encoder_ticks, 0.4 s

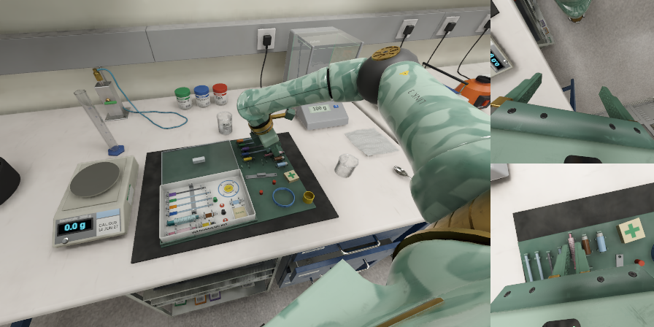R joints 101 45 -119 83 112 -101 -1, 517 -398 33, -12 -40 -91, -96 29 -1, 11. L joints 147 86 -120 128 -122 128 -148, 342 382 237, 0 -1 -100, -57 82 0, 110. Torso joints 299. Base. Camera 149 -43 508, 57 -37 -73, -54 -84 0
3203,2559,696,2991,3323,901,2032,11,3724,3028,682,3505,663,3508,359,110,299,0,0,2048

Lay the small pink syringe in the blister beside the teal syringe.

3209,2561,696,2995,3330,893,2035,7,3725,3028,682,3505,662,3509,359,110,299,0,0,2048
